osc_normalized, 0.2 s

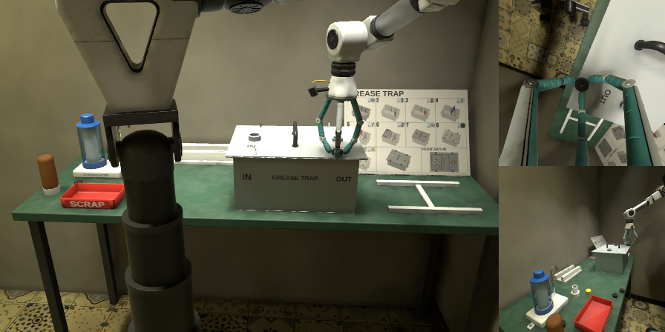R 202 -494 198, 0 0 -100, 91 -42 0, 33, tips 0 -23 199, 20 11 199, -20 12 200. Base. Camera -801 -38 610, 90 -19 -39, -22 -98 -1

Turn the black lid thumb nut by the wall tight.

[0.000, 0.000, 0.000, 0.000, 0.000, 0.208, 0.74, 0.000, 0.034, 0.000, -0.020, -0.010, 0.000, 0.013, -0.010, 0.000, 0.000, 0.000, 0.000]
